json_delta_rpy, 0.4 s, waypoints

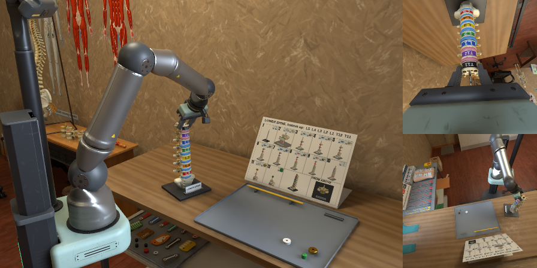R 485 191 293, -4 61 -79, -100 -8 -1, 37. Base. Camera -198 -1058 754, 49 81 -33, 85 -52 -1

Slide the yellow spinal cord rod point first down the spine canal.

{"arm": {"position": {"x": 0.7, "y": -2.8, "z": 0.0}, "rotation": {"roll": -0.2, "pitch": 0.4, "yaw": -0.8}, "grip": 0.49}, "base": {"forward": -0.1, "left": 0.1, "turn_left": 0.0}}
